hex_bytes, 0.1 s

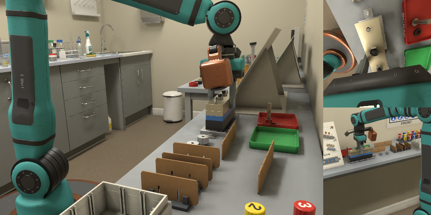R 160 178 750, 0 100 0, 91 0 -42, 44. Camera 244, -1 24 97, 100 4 0

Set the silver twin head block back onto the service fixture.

8038028268078017FE827
